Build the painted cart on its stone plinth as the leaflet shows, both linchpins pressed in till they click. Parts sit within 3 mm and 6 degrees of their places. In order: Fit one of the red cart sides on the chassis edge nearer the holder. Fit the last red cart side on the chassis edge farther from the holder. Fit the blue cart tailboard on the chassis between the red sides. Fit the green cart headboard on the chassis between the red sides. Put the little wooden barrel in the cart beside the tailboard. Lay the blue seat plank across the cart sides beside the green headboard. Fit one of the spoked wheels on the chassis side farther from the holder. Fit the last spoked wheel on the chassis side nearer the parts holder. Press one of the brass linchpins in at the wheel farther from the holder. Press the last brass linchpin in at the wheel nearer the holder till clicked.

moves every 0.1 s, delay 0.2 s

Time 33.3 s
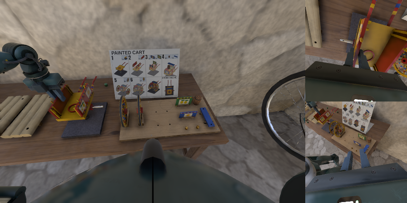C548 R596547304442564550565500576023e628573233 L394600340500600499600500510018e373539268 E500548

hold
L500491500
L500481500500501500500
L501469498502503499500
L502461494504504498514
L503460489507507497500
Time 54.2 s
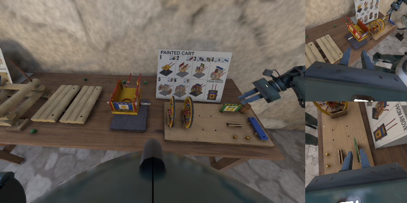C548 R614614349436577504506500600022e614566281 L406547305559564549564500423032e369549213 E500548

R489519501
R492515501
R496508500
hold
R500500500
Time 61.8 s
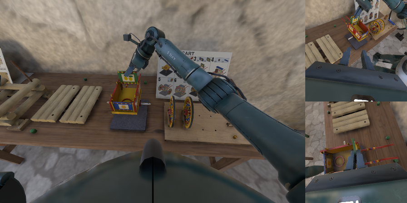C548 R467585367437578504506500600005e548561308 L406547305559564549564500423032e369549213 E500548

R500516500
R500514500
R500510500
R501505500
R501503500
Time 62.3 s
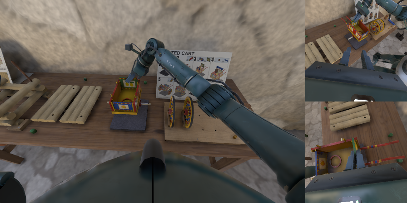C548 R467594367437577504506500600005e548566307 L406547305559564549564500423032e369549213 E500548

hold
hold
R500500500500500500500
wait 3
R500500500500500500511
hold
hold
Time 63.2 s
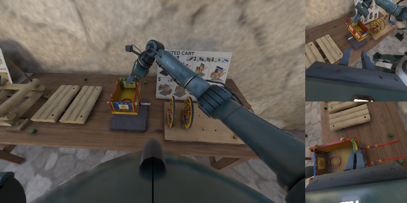C548 R467595367437577504506499600005e548566307 L406547305559564549564500423032e369549213 E500548

hold
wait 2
R501491500
R505481499500502499500
R518476498500506499500
R532477496499510499500
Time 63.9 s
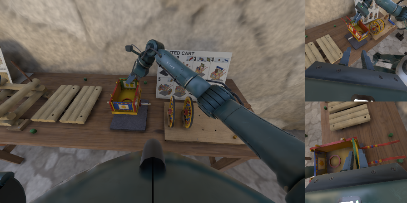C548 R468594367437577504506500600016e548566307 L406547305559564549564500423032e369549213 E500548

R545485495499514500500
R551493494499517500540
R553500494498518499540e545518486
R554502494498518499540e542517483
R554505494499517499540
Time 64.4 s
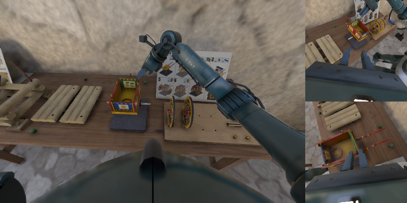C548 R488584364440578518530501595023e572571304 L406547305559564549564500423032e369549213 E500548

R555507494499517499500
R554509494498517499500
R553510494498517499500
R553509494499517499500
R554510493499517499500
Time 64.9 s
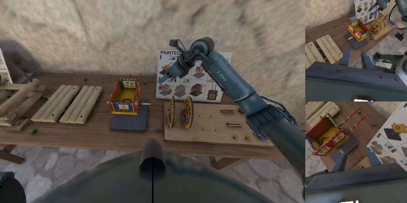C548 R515587361449579533556502583064e590577294 L406547305559564549564500423032e369549213 E500548

R554511493498518499500e530505471
R554511493498517499500
R553511493499517499500
R554512493499517499500
R554513493499517499500
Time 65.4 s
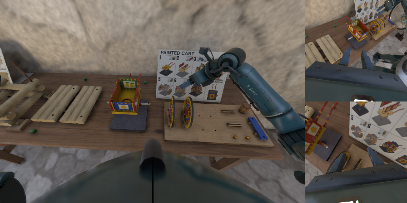C548 R544593358463581545580503560068e607579279 L406547305559564549564500423032e369549213 E500548

R554513493499517499500
R553513493498517499500
R553513492498517499500
R554513492499517499500
R554513492499517499500
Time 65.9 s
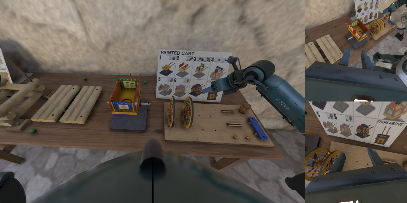C548 R573599354480582553595503532068e621575263 L406547305559564549564500423032e369549213 E500548

R554514492499517499500
R553514492499517499500
R553515492499517499500
R553515491499517499500
R552515491499517499500e505493487
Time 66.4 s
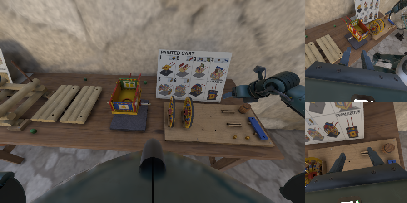C548 R602607349498584554600502500068e629568249 L406547305559564549564500423032e369549213 E500548

R548515492499516499500
R537514494499512499500
R526510496499508499500
R513506497
R504502499500502500500
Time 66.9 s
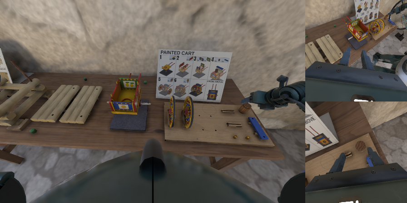C548 R627615345514585551596501472068e631564243 L406547305559564549564500423032e369549213 E500548

hold
hold
hold
hold
R497501500
R495501500500499499500
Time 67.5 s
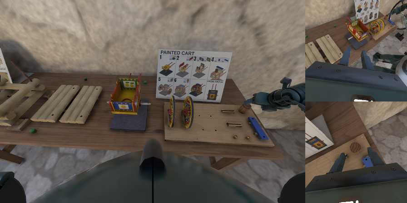C548 R631616344517585550595500468068e631564243 L406547305559564549564500423032e369549213 E500548

hold
hold
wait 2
R499500499500501501500
hold
R500500500
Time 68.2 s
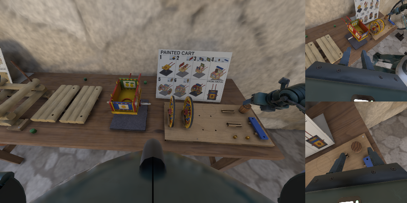C548 R630616344517585550595499469068e631564243 L406547305559564549564500423032e369549213 E500548

hold
hold
R502512505501499500500
R504523511
R506529513
R505528514
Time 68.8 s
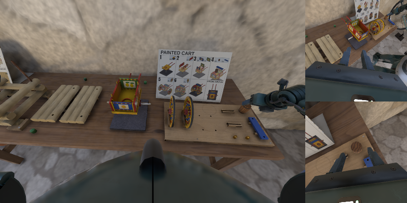C548 R630620346516585551595501469068e631566243 L406547305559564549564500423032e369549214 E500548

R504526512
R503521510
R502512506
hold
hold
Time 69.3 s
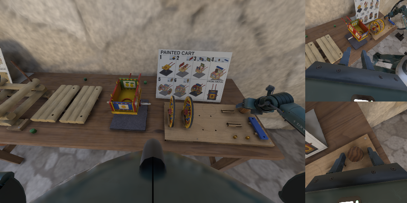C548 R632633352516585551595501469068e625576249 L406547305559564549564500423032e369549213 E500548

R500500499500500500460
R500500500500500500460
R500500500500500500460
R500500500500500500460
R500500500500500500460
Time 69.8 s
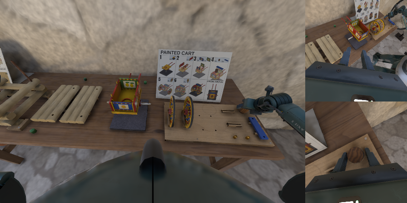C548 R632633352516584551595501469045e624577250 L406547305559564549564500423032e369549213 E500548

R501500500500500500490
R501500500500500500490
R500500500500500500490
hold
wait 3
R499487500
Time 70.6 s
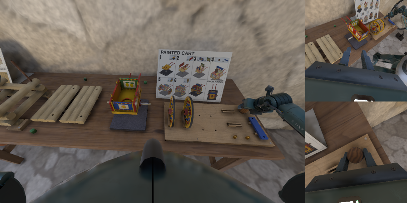C548 R632633352516584551595500469042e624577250 L406547305559564549564500423032e369549213 E500548

R496474499
R486463499500499500500
R474461499500498500500
R464463499500497500500
R457468498499497500500
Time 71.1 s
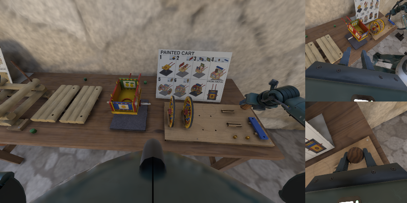C548 R628622352516584551595500470042e626573249 L406547305559564549564500423032e369549213 E500548

R453473497499497500500
R451475498500496500500
R450478498500496500500
R449480497500497501500
R449482497500497501500
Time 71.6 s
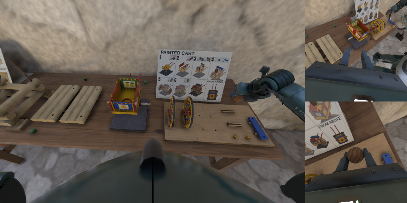C548 R601604351513584552597500477042e625573255 L406547305559564549564500423032e369549213 E500548

R448482498500496500500
R448483498499496500500
R448484497499496500500
R448484497500496500500e477504531
R447484498500496500500e481492533
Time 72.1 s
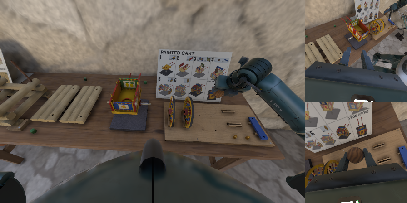C548 R576595349509585552598500482042e618577266 L406547305559564549564500423032e369549213 E500548

R447485498500496501500e483482535
R447486497500497501500e483478535
R447487497500497501500e479476535
R447487498500496500500e475473535
R446488498500496500500e474471533
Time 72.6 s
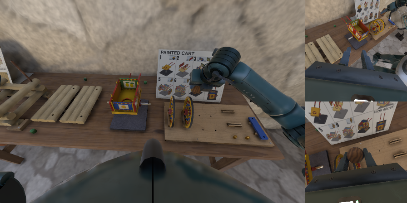C548 R548587348506584553599500489042e607573285 L406547305559564549564500423032e369549213 E500548

R446488497500496501500e470468531
R446489497500496501500e465471528
R446490497500496500500e461473525
R445490497500496500500e458480521
R445491497500496501500e456480517
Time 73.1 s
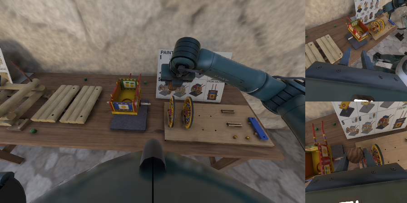C548 R519581346502585553600500496042e591557302 L406547305559564549564500423032e369549213 E500548

R445493497500496501500e457481513
R446495497500496500500e453484510
R446497496500496500500e452492506
R446501497500496501500
R449508497500496501500
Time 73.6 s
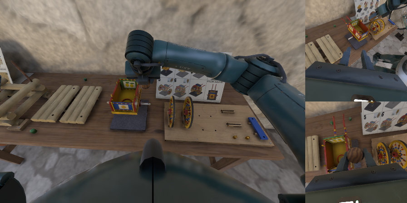C548 R490578345499585553600499503042e567546311 L406547305559564549564500423032e369548213 E500548

R456517497500496500500
R471522498
R488522500
R498514501
hold
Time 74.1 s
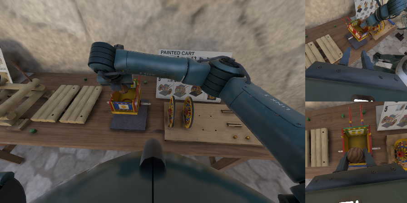C548 R468585343496585553600499508042e545547311 L406547305559564549564500423032e369549213 E500548

R500500500
hold
R500501500
R501509500
R501517500
R501521500500499501500
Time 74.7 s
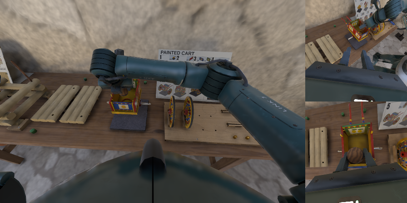C548 R467588343496585553600500508042e545549310 L406547305559564549564500423032e369549213 E500548

R500521500
R500521500500500500500
R500520500
R500515500
R500510500
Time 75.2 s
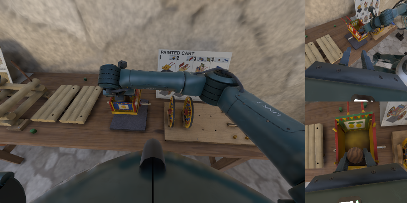C548 R468599343495585553600500509042e546555310 L406547305559564549564500423032e369549213 E500548

R500507500
R500506500
hold
R500502500
hold
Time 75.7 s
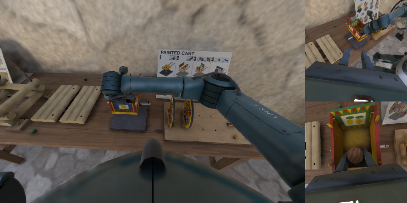C548 R468603343495585553600501509042e546557309 L406547305559564549564500423032e369549213 E500548

hold
R500500500
hold
hold
hold
R500500500500500500510
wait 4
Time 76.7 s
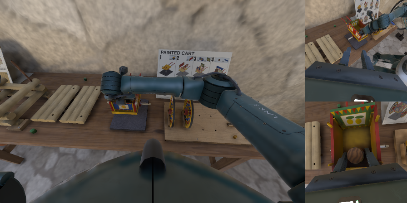C548 R468603343495585553600500509052e546557309 L406547305559564549564500423032e369549213 E500548

hold
R500490500
R500478500
R501464499
R505456498
R514453496
R525456494500500500494
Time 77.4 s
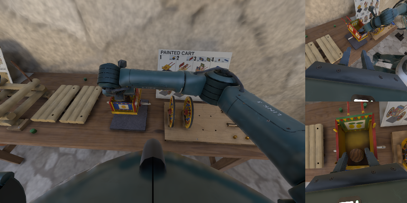C548 R468595343495585553600501509052e546553310 L406547305559564549564500423032e369549213 E500548

R537466492501501500500
R546480490e543486502
R551492488501502500500e551487499
R553500487 Le500498500
R554506487501502500500
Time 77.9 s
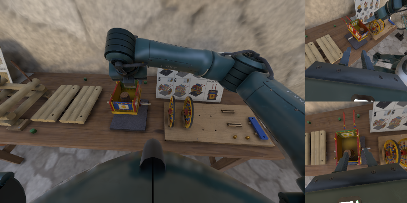C548 R483574340495584554600501508046e560543312 L406547305559564549564500423032e369549214 E500548

R554511488
R553515488500502499500
R552516490500502499500
R550518501
R549520514501501500500
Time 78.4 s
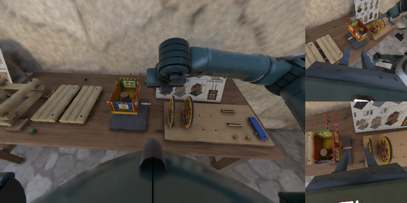C548 R512577333496583556600501505046e588544306 L406546305559564549564500423032e369548213 E500548

R548520518501502500500
R549519516501502499500
R551518513
R552517509501501500500
R552516504
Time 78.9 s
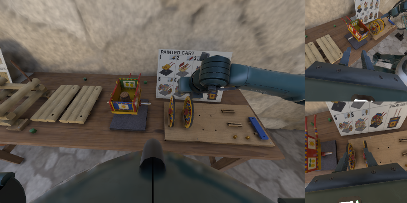C548 R538587338498582557600500503046e612549289 L406546305559564549564500423032e369548213 E500548

R553516500501501500500
R553515496501501499500
R552515492501501499500
R551516487501502500500
R550516483
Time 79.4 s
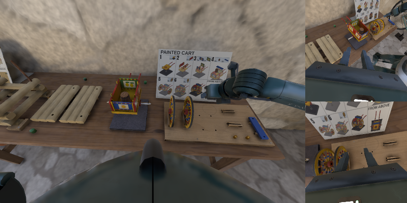C548 R566596340499581558600500501046e629549265 L406546305559564549564500423032e369548213 E500548

R548515479
R547516476501501499500
R544517472
R541517468501501500500
R537518465501501500500
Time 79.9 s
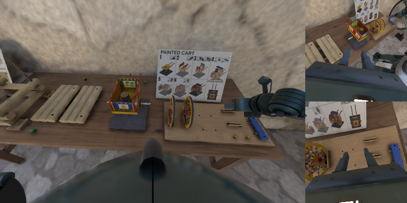C548 R592605330500581559600500499046e635541239 L406546305559564549564500423032e369548213 E500548

R534520462e495482462
R534520465501502500500e494487468
R538519471
R542519479
R544517486500501499500
